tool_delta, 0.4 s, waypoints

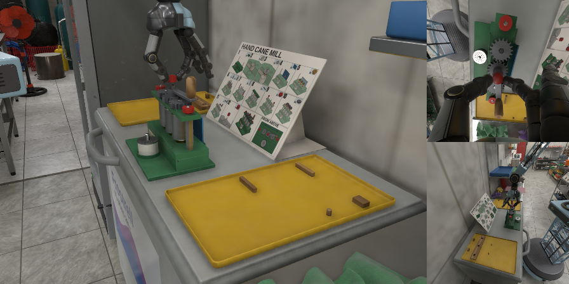R -110 194 916, -1 100 -1, 86 1 51, 18, tips 0 -22 175, 30 102 174, 0 20 177, -30 96 176. Base. Camera 1286, 0 39 92, 100 0 0

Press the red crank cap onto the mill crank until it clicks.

R498500506500500500485t500510497i500507495m500485494r500500500 B500500500
